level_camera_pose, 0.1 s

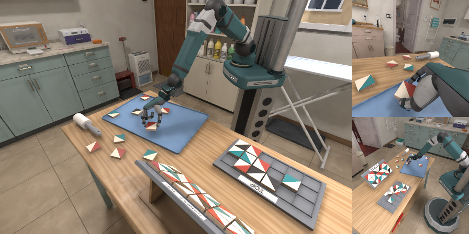R -120 499 643, 0 85 -53, -100 -1 -1, 27, tips 15 18 124, 16 75 125, 7 44 65. Base. Camera 554, 0 58 82, 100 1 0
R470625411500585447400499499027t500500500i500500500m500500500 B500500500

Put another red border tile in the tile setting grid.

R481622405503584447400498492012t502520496i501479496m500501498
